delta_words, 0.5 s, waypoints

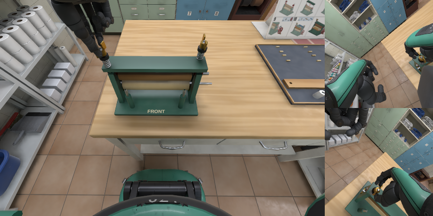R -152 165 260, 0 100 0, -20 0 98, 24, tips 10 27 124, 24 64 125, 7 67 126, -10 40 66, -21 39 59. L -308 101 241, 0 100 0, 0 0 -100, 18, tips 17 -24 107, 17 -70 107, 6 -43 74, -10 -40 66, -21 -39 60. Base. Head 0 46. Camera 380, 0 86 50, 100 0 0

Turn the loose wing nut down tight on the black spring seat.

R left 1 cw 6 close 15t515506499i500500500m499495499r500500500l500500500 L right 0t499501500i500500500m500500500r500500499l500500500 B500500500
